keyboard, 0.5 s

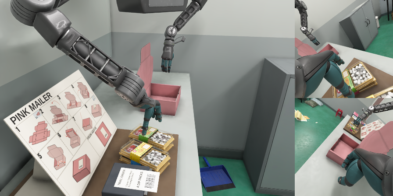R 139 408 1379, 3 99 14, -27 15 -95, 31, tips 15 24 124, 21 70 125, 3 69 125, -13 71 122. L 25 445 763, 5 100 6, -52 7 -85, 94, tips 15 9 124, 21 -98 127, 4 -102 126, -12 -103 122. Base. Camera 1358, 1 40 92, 100 -1 0

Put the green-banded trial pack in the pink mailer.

R> x1 L> d1 f37 w4 e2
